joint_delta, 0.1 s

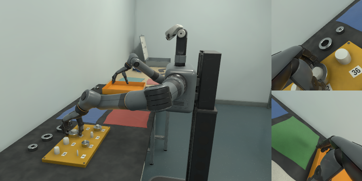R joints 8 58 11 132 54 -93 31, 503 -348 127, 0 0 -100, 100 0 0, 96, tips 17 -13 122, 29 106 123, 6 107 125, -18 107 121. L joints 30 97 -44 122 58 -46 53, 562 361 34, 1 0 -100, -100 -2 -1, 48, tips 17 -10 124, 26 -76 125, 6 -74 125, -14 -42 56. Torso joints 567. Base. Camera 91 1200 523, 17 -94 -28, -98 -18 2

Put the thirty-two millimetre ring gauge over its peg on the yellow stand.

L500500500500501499500505t500503500i500497500m500497500r500500500 B500500500
